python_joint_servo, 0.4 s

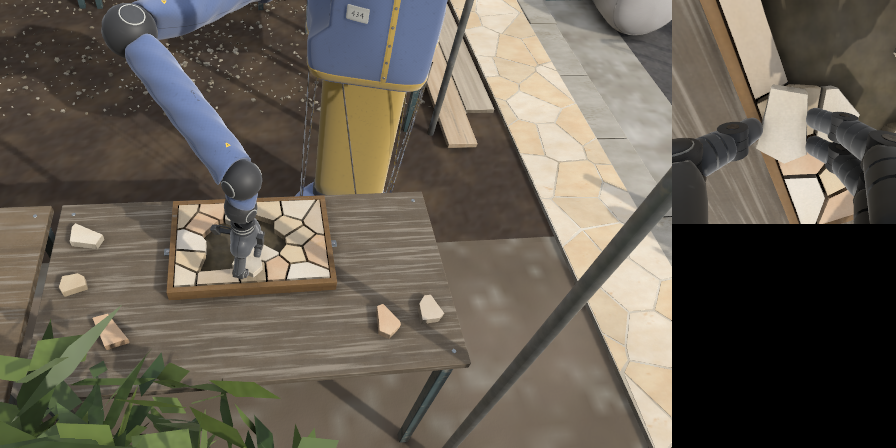R joints 96 37 -116 94 -71 7 -28, 775 -249 107, -9 0 -100, -99 10 9, 42, tips 0 -33 176, 15 30 178, -15 33 178. Torso joints 768. Base. Camera 1590 -16 1369, -62 -1 -79, -12 99 9
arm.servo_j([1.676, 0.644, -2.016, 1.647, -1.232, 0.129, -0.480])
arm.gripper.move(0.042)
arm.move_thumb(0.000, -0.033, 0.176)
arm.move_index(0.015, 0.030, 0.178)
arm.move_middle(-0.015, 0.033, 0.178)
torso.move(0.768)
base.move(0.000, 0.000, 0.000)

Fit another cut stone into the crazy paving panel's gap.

arm.servo_j([1.693, 0.719, -2.027, 1.847, -1.259, 0.132, -0.274])
arm.gripper.move(0.027)
arm.move_thumb(0.000, -0.013, 0.170)
arm.move_index(0.015, 0.016, 0.174)
arm.move_middle(-0.015, 0.016, 0.174)
